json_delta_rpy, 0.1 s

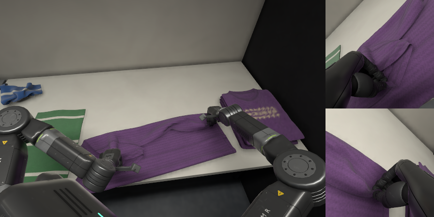R 671 -303 821, 3 0 -100, 97 22 3, 0, tips 15 40 124, 21 51 126, 2 48 125, -12 47 122, -28 49 109. L 384 77 833, 2 1 -100, -96 -26 -2, 0, tips 14 -41 125, 22 -52 126, 3 -51 125, -13 -47 122, -27 -49 109. Base. Camera 112 -145 1525, 66 10 -75, 14 -99 0

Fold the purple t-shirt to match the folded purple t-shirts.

{"right": {"position": {"x": 0.1, "y": 0.0, "z": 2.6}, "rotation": {"roll": 0.0, "pitch": 0.1, "yaw": 0.5}}, "left": {"position": {"x": 0.3, "y": 1.4, "z": 6.5}}}
